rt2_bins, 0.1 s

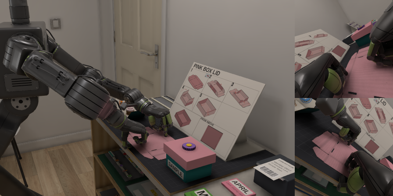R 400 -185 808, 9 2 -100, 97 21 9, 18, tips 17 24 107, 17 70 107, 6 43 74, -10 40 66, -21 39 60. L 537 -135 822, 25 -42 -87, -59 65 -48, 0, tips 21 -45 80, 17 -48 125, 6 -43 75, -10 -40 66, -23 -39 59. Base. Camera 168 -1205 1362, 25 91 -32, 96 -26 0

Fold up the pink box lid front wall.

0 131 128 128 128 128 128 207 128 128 128 128 128 128 128 128 128 128 128 128 128 128 128 128 128 128 128 128 128 255 128 128 128 128 128 128 128 128 128 128 128 128 128 128 128 128 128 128
